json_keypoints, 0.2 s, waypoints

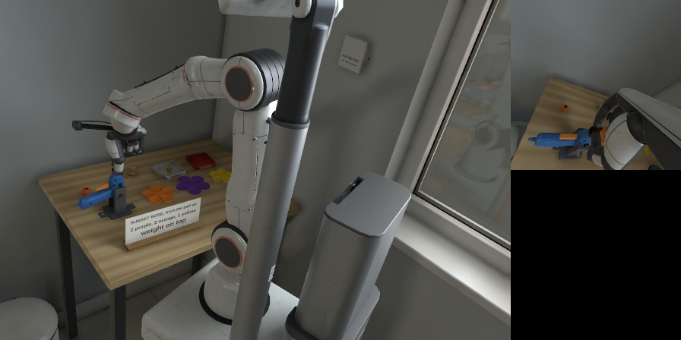R 578 -88 153, 0 0 -100, 76 -65 0, 0, tips 23 52 154, 28 82 156, 9 64 89, -14 61 80, -31 59 73. Base. Camera -293 641 859, 42 -75 -50, -81 -56 16
{"arm": {"points": [578.8, -87.1, 273.0, 570.7, -81.0, 153.0, 585.9, -94.0, 153.0], "thumb": [22.5, 51.7, 153.9], "index": [28.4, 82.2, 156.3], "middle": [8.9, 63.8, 89.3], "ring": [-14.2, 61.3, 79.8], "little": [-31.0, 59.1, 72.6]}, "base": [0.0, 0.0, 0.000]}

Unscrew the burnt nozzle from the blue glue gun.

{"arm": {"points": [579.0, -89.2, 272.4, 570.3, -84.3, 152.4, 587.9, -93.8, 152.4], "thumb": [29.0, 71.7, 143.9], "index": [29.1, 64.0, 145.6], "middle": [8.9, 63.8, 89.2], "ring": [-14.6, 61.0, 79.9], "little": [-30.2, 58.7, 73.1]}, "base": [0.0, 0.3, 0.000]}
